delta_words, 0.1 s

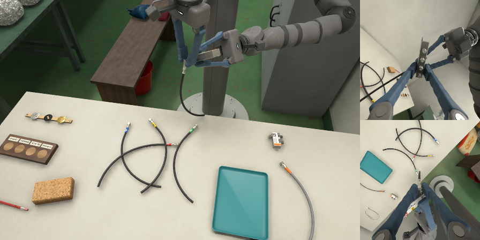R 4 455 574, -4 100 -3, -65 0 76, 11. L 38 467 595, -75 -25 -62, -24 -77 59, 16. Camera 753, -3 78 62, 100 4 0

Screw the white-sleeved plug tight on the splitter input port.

R left 1 down 1 tipaway 0 open 14 L right 1 up 1 tipaway 0 close 16
